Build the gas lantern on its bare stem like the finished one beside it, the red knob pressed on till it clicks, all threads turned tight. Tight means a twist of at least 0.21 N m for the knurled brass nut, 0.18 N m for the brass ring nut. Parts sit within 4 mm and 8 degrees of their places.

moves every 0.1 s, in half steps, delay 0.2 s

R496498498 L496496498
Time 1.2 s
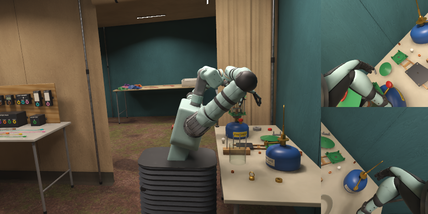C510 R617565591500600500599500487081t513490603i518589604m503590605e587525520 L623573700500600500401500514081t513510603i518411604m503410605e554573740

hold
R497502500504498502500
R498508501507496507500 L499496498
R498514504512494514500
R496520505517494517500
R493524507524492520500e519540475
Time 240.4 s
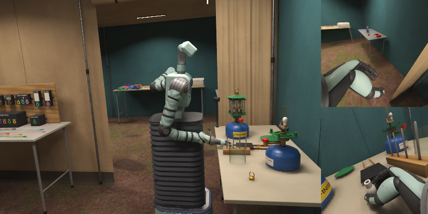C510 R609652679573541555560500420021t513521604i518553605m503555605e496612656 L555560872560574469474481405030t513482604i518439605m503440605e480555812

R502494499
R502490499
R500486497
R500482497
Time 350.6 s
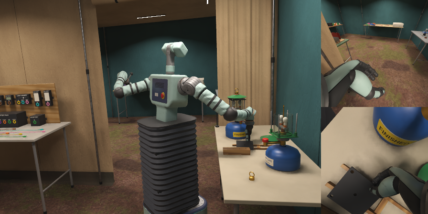C510 R642647673470561427524579557000t513543601i517552605m503554604e603588639 L429560840566574515542481411030t513482604i518439605m503440605e410555746

R499476498492500503500
R500474497489500505500m501487495
R500472497489500505500
R498466497491500504500
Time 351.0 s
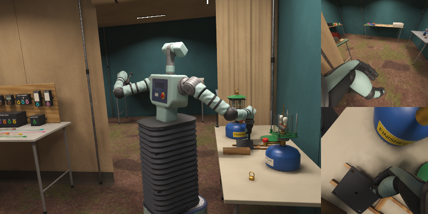C510 R641643672469558424522582553000t513543601i517552605m503553603e604587640 L430560840566574515542481411030t513482604i518439605m503440605e410555746

R502458496492500503500
R509454492
R520444486497494502500
R534432476496484505500
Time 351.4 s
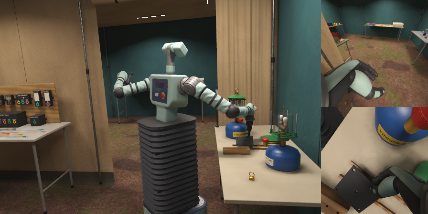C510 R642635671468552421520586548000t513542601i517552605m503552604e608582639 L430560841566574515542481411030t513482604i518439605m503440605e410555746

R549422466493474507500
R561420458491466508500e533432494
R568420455490460507500e532424497
R572420450487458506500e522440500
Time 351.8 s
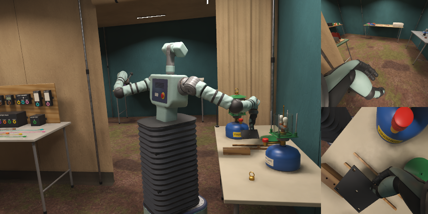C510 R651620665479548415510588547000t514542601i517552605m503552604e614570637 L430560840566574515542481411030t513482604i518439605m503440605e410555746

R571424448487458506500e512466504
R571428448486456505500e507486503
R570426446485454503500e502492499
R566422444484452501500t505530477i499471483e500486490
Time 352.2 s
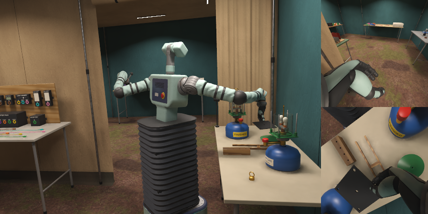C510 R668604654505540408491591539000t514542601i517552605m503552604e617561637 L430560841566574515542481411030t513482604i518439605m503440605e410555746

R558418440483450500500
R548414435482452498500
R531410432482452495500
R510406430482450495500
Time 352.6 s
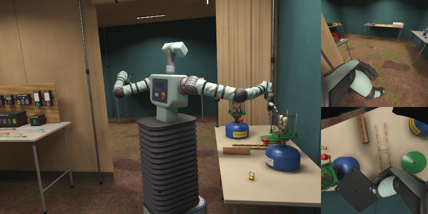C510 R683586641537530412478595523000t514542601i517552605m503552604e616557632 L430560841566574515542481411030t513482604i518439605m503440605e410555746

R484406428484452494500t504529478m501489494
R455412432485454493500
R442430445488460494500
R453454464492474496500
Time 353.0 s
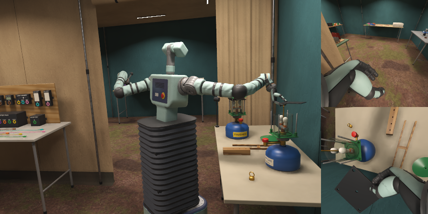C510 R685566626568518429477597503000t513542601i517551605m503552603e604544610 L430560840566574515542481411030t513482604i518439605m503440605e410555746

R465472474495484496500e444430461
R471482479496486498500e448442471
R474482484496484498500e453480472
R471480479496482498500e459546465
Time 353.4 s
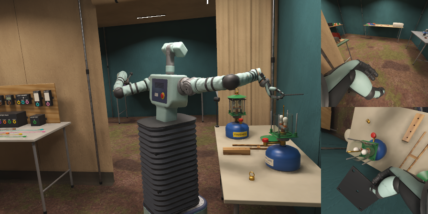C510 R675557618582511443482598493000t513542601i517551604m504552603e590528599 L429560840566574515542481411030t513482604i518439605m503440605e410555746

R451486454494474495500e432626448
R427492427493466490500
R417512409492466489500
R421534411492468489500e356626486
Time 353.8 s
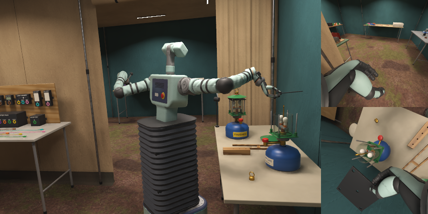C510 R667554612591508460486598487000t513541601i517551604m504551603e574551589 L430560841566574515542481411030t513482604i518439605m503440605e410555746

R436542430492474489500e373592503
R455540453494480492500e403568514
R477534474497488495500
R492524491
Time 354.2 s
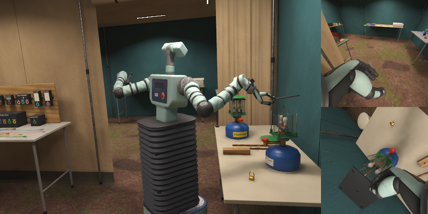C510 R651561594598498482498598480000t513541602i517551604m504551603e547572589 L429560840566574515542481411030t513482604i518439605m503440605e410555746

R499514498
R500506500
hold
hold
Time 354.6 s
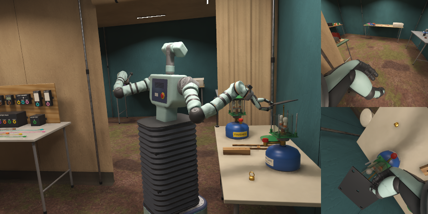C510 R648566592599497485500598479000t513541602i517551604m504551603e543576590 L429560840566574515542481411030t513482604i518439605m503440605e410555746

hold
hold
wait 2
R503498505
hold
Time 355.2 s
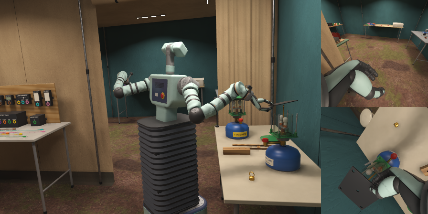C510 R648566592599497485500598479000t513541602i517551604m504551603e543576590 L429560840566574515542481411030t513482604i518439605m503440605e410555746

hold
R504494502506500505500t503530479i499471483m501490496
R504492499514502512500
R506490498516502513500
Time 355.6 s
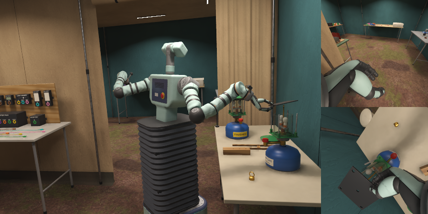C510 R649567592599498485499598480000t513541602i517551604m504551603e544575590 L429560840566574515542481411030t513482604i518439605m503440605e410555746

R506490498516500513500t505531477i499473484
R504492499516500513500t507533476i499475485
R504492499515500511500
R503494500508500509500
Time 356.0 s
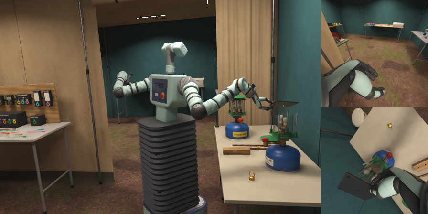C510 R649565591598510485489599492000t510539602i517547603m505552603e547567587 L429560840566574515542481411030t513482604i518439605m503440605e410555746

hold
hold
R503498500510500493500t509533475m499489494
R502500499518498487500
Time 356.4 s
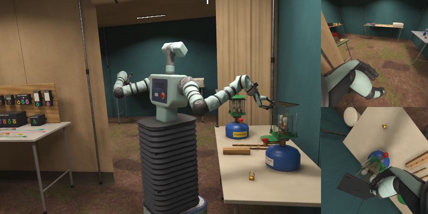C510 R650565591598516486484599498000t510539602i518547603m505552603e548565586 L429560840566574515542481411030t513482604i518439605m503440605e410555746

R499500498521498485500e490544517
R499500498521498485500
R500500500521498485500
R501502502521498485500
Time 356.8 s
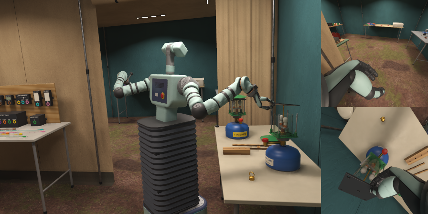C510 R650566591599509488493599512000t510539602i517547603m504552603e546573589 L429560840566574515542481411030t513482604i518439605m503440605e410555746

R500502500520498486500
R500500500518498487500
R501498502511498492500
Rt510534475i499476486m500489495
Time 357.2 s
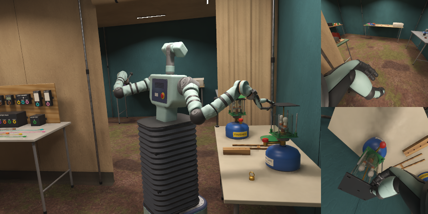C510 R649566590600500491503596527000t510539602i517547603m504552603e544580592 L429560840566574515542481411030t513482604i518439605m503440605e410555746

hold
hold
R500498503499502498500
R500498503497502500500
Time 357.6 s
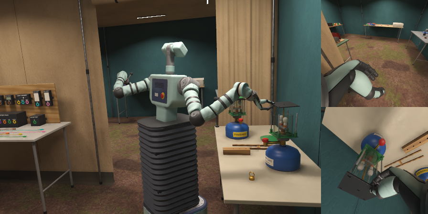C510 R649566590600498491505595531000t511539602i517548604m504552603e544581593 L429560840566574515542481411030t513482604i518439605m503440605e410555746

R502498503496502501500
R502502503
R501506502
R501506502
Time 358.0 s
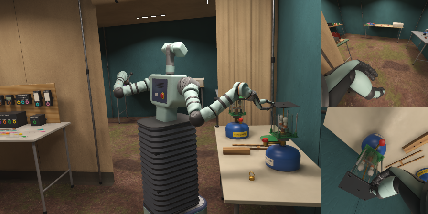C510 R649566590599498490505596529000t511539602i517548604m504552603e544581593 L429560840566574515542481411030t513482604i518439605m503440605e410555746

R501504502
R501504502
hold
R502500503
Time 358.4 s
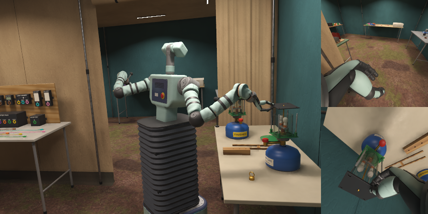C510 R649568590599498490505596529000t511539602i517548604m504552603e543582594 L429560840566574515542481411030t513482604i518439605m503440605e410555746

hold
hold
Rt510534474i499476485
hold
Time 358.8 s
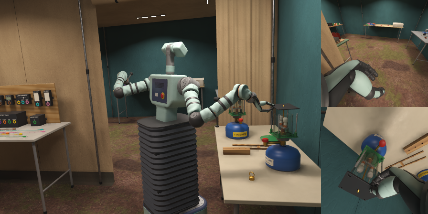C510 R649569590599498490505596529000t511539602i517548604m504552603e543582594 L429560840566574515542481411030t513482604i518439605m503440605e410555746

hold
R500508503494500499500
R500518503490500500500
R501516504490500500500
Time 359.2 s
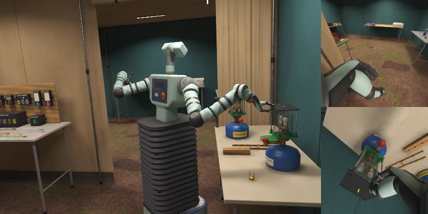C510 R649569590599498490505596528000t513539603i518548604m504551603e543583595 L429560840566574515542481411030t513482604i518439605m503440605e410555746

R502510503
R501504502497500500500m500491496e502508506
Re503506505
hold
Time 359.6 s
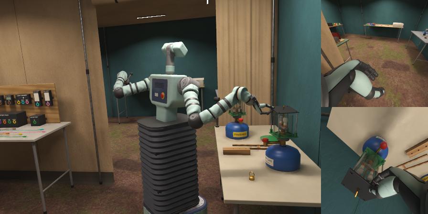C510 R649573591599497490506597523000t513539603i518548604m504551603e542586596 L429560840566574515542481411030t513482604i518439605m503440605e410555746

hold
R502494503491500508500
R505494504483502514500
R505498504488502511500
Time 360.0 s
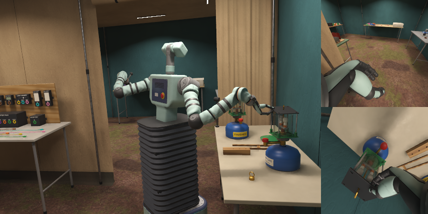C510 R649573591599498490505597522000t513539603i518548604m503550603e543584595 L429560840566574515542481411030t513482604i518439605m503440605e410555746

R503504505
R502510503
R501512502
R501510502
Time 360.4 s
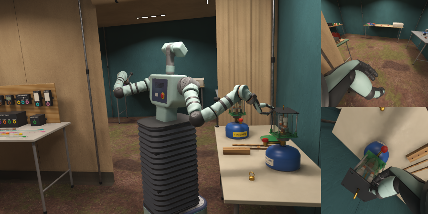C510 R650574591599503489498599515000t513539603i518548604m503551603e544582594 L429560840566574515542481411030t513482604i518439605m503440605e410555746

R501508502
R501504502
hold
hold
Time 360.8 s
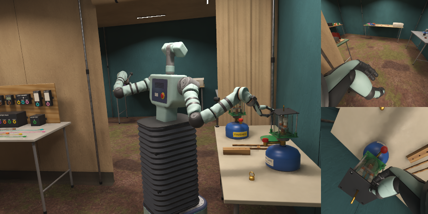C510 R650576591599503489499599515000t513539602i518549604m503551603e543584595 L429560840566574515542481411030t513482604i518439605m503440605e410555746

R501500502
R503500500500498500500
R503498500500494500500
R500498500500492500500
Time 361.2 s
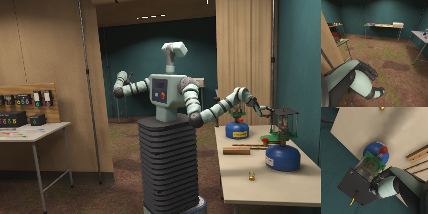C510 R650577591599503490499599515000t513539602i518549604m503551603e543584595 L429560840566574515542481411030t513482604i518439605m503440605e410555746

R500498503500498500500
R500498507500506500500
R501498509498510501500
R503498508498508501500
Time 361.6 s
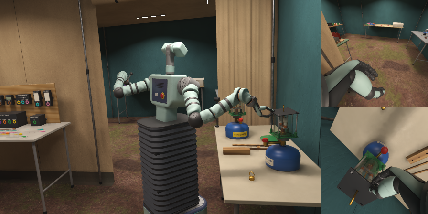C510 R649577591600503491499599515000t513540602i518549604m503551603e543584595 L429560840566574515542481411030t513482604i518439605m503440605e410555746

R500496503500502500500
R498496497500494500500
R500498493500490500500e498502501
R500498493500490500500
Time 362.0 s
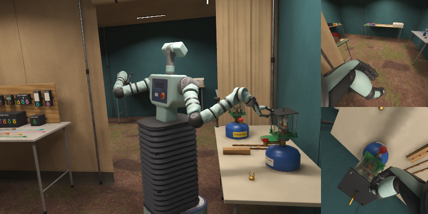C510 R649577591599503489498599515000t513540602i518549604m503551603e542583595 L429560840566574515542481411030t513482604i518439605m503440605e410555746

R503498498500498500500
R505498504500506500500t507533475i499474485m501491496
R506498508500510500500
R506498508500510500500
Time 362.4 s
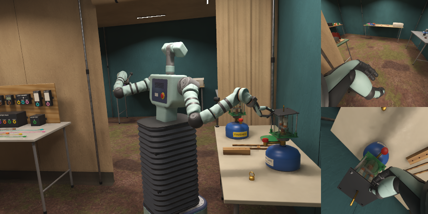C510 R649577590600503491498599515000t513540602i518549604m503551603e543584595 L429560840566574515542481411030t513482604i518439605m503440605e410555746

R502498503500502500500
R498498501501494502500
R500496500499494506500
R502496499498498511500
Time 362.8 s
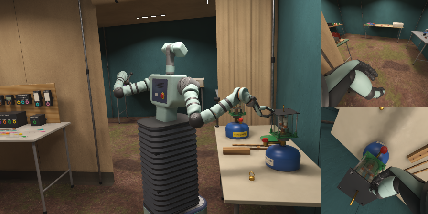C510 R649577591599503489498599515000t513540602i517549604m504551603e543584595 L429560840566574515542481411030t513482604i518439605m503440605e410555746

R501496502499500513500
R502496503499500513500
R504496502498500511500
R503498500500500510500
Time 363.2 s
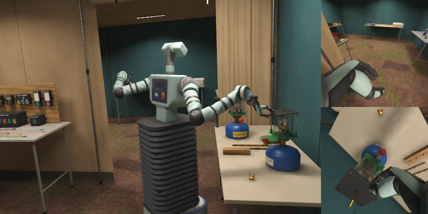C510 R649577591599512490489598514000t513540602i517549604m504552603e544578591 L429560840566574515542481411030t513482604i518439605m503440605e410555746

R501498502500500507500
hold
hold
R501492502498500501500
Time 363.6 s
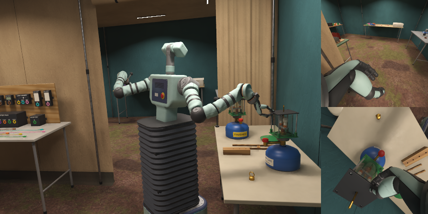C510 R650577591598517490485598514000t512540602i517549604m504552604e546575590 L429560840566574515542481411030t513482604i518439605m503440605e410555746

R501486502
R501482502
R502480503
R502484503
